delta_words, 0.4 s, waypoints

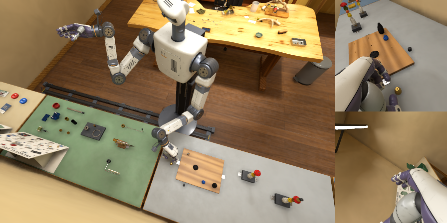R -553 563 792, -59 -10 -80, -80 -2 60, 96, tips 15 -12 123, 21 106 124, 4 106 125, -13 107 122, -28 104 102. L -11 1138 266, -13 93 -35, -93 1 38, 16, tips 17 -25 106, 17 -69 108, 6 -43 75, -10 -41 66, -22 -39 60. Base. Camera 1186, -2 87 49, 100 2 0

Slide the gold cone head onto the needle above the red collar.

R right 1 tipaway 0 L left 5 down 21 near 4 cw 1 close 1t500500499i500500500m500499500r500500500l501500499 B500500500
